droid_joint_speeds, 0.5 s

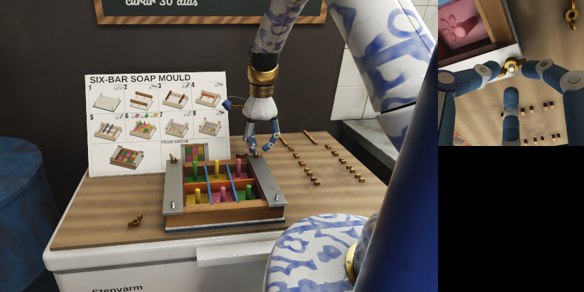R joints -29 35 -22 101 17 48 48, 522 102 961, 0 0 -100, 67 -75 1, 27, tips 0 -21 147, 19 11 147, -18 11 147. Torso joints 585. Base. Camera -184 301 1336, 88 -11 -46, -12 -99 1

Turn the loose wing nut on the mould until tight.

[0.34, -0.05, 0.44, 0.00, -0.33, -0.05, -1.74, 0.81, 0.000, 0.000, 0.000, 0.000, 0.000, 0.000, 0.000, 0.000, 0.000, 0.002, 0.000, 0.000, 0.000]
